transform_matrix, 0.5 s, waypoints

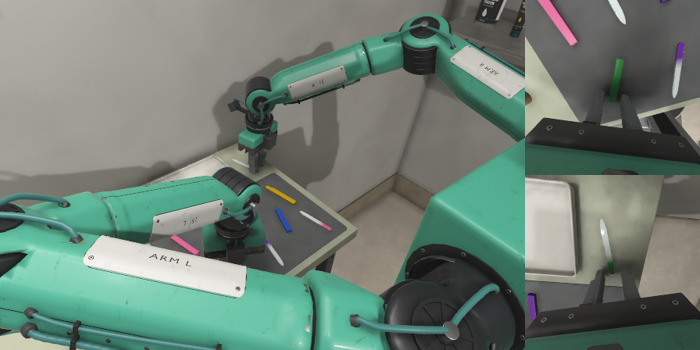R 677 -19 19, 0 0 -100, 33 -94 0, 27. L 424 225 25, -1 1 -100, -43 -90 0, 27. Camera 16 495 684, 60 -48 -64, -60 -80 5
right matrix: 0.943 0.332 -0.004 0.677 0.332 -0.943 -0.002 -0.019 -0.005 0.001 -1.000 0.019; gripper: 0.027
left matrix: 0.901 -0.433 -0.008 0.424 -0.433 -0.901 0.006 0.225 -0.010 -0.002 -1.000 0.025; gripper: 0.027

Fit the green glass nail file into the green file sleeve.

right matrix: 0.943 0.332 -0.004 0.676 0.332 -0.943 -0.003 -0.018 -0.004 0.001 -1.000 0.005
left matrix: 0.905 -0.425 -0.009 0.423 -0.425 -0.905 0.005 0.223 -0.010 -0.001 -1.000 0.010
